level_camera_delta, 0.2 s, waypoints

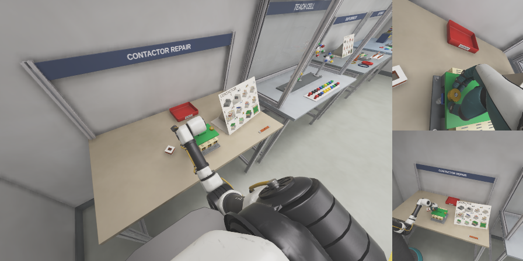R -26 593 514, -1 100 -1, -11 0 99, 29, tips 16 25 124, 24 69 125, 7 69 125, -10 41 58, -21 40 53. Base. Head -32 46. Camera 709, 0 72 69, 100 0 0

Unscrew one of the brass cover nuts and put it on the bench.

R499501500500559498501t500500500i500500500m500500500r500500503l500500503 B500501500
